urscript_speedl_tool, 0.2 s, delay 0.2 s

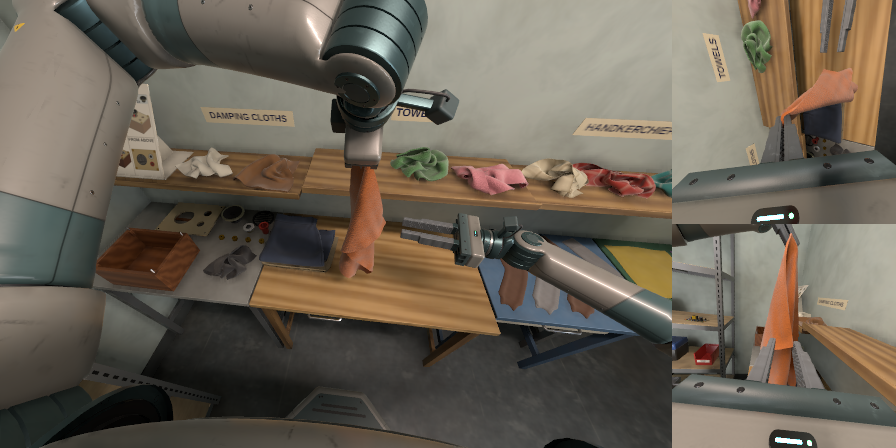R 180 432 377, -95 5 30, 30 0 95, 32. L 49 233 406, 7 74 66, -7 67 -74, 3. Base. Camera 1613, 0 74 67, 100 0 0

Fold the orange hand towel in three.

speedl(in_tool([0.000, 0.000, 0.000, 0.00, 0.00, 0.00]), a=5) # right
rq_move(191) # right
speedl(in_tool([0.000, 0.000, 0.000, 0.00, 0.00, 0.00]), a=5) # left
rq_move(255) # left
set_base([0.000, 0.000, 0.00])
